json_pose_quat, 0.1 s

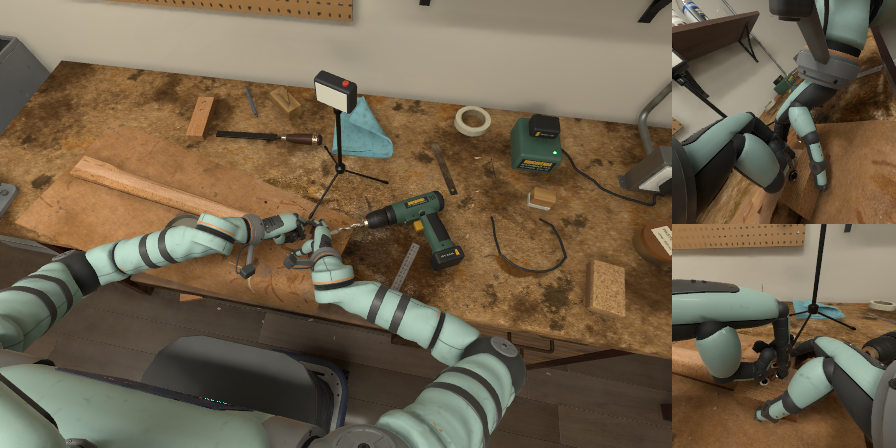R 423 -39 24, 16 69 -71, 97 -22 1, 67, tips 12 0 105, 18 80 106, 2 80 106. L 418 -41 47, 15 -30 -94, -67 67 -33, 0, tips 18 -37 67, 14 -41 105, 5 -37 63. Base. Camera 119 -211 750, 44 12 -89, 20 -98 -4
{"right": {"position": [0.423, -0.039, 0.024], "rotation": [0.235, -0.722, -0.577, -0.301], "gripper": 0.067, "thumb": [0.012, 0.000, 0.105], "index": [0.018, 0.080, 0.106], "middle": [0.002, 0.080, 0.106]}, "left": {"position": [0.418, -0.041, 0.047], "rotation": [0.015, -0.367, 0.914, -0.172], "gripper": 0.000, "thumb": [0.018, -0.037, 0.067], "index": [0.014, -0.041, 0.105], "middle": [0.005, -0.037, 0.063]}, "base": [0.000, 0.000, 0.000]}

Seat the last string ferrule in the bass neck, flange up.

{"right": {"position": [0.423, -0.040, 0.025], "rotation": [0.234, -0.723, -0.576, -0.301], "gripper": 0.052, "thumb": [0.017, 0.027, 0.105], "index": [0.017, 0.062, 0.106], "middle": [0.003, 0.070, 0.105]}, "left": {"position": [0.418, -0.040, 0.047], "index": [0.014, -0.039, 0.104]}}
